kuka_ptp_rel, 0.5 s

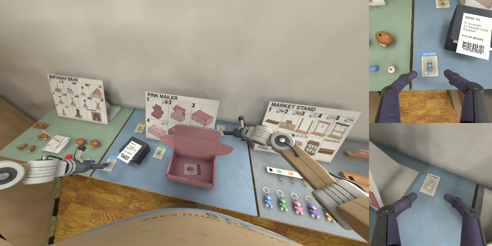R joints 24 30 -30 83 -30 -40 142, 538 -259 99, 65 18 -74, 26 -97 -1, 56, tips 0 -37 146, 0 36 147. L joints -19 73 -15 113 -31 -27 171, 322 441 89, 46 -8 -88, -16 -99 0, 56, tips 0 37 146, 0 -36 147. Torso joints 627. Base. Camera 92 4 692, 64 2 -77, 3 -100 0

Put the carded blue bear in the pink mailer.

R: PTP_REL {A1 3.76, A2 -4.30, A3 -2.86, A4 -10.88, A5 4.64, A6 4.49, A7 -4.94}
R: GRIP(56.3)
L: PTP_REL {A1 -0.19, A2 0.04, A3 0.02, A4 0.08, A5 0.20, A6 -0.04, A7 -0.05}
L: GRIP(56.1)
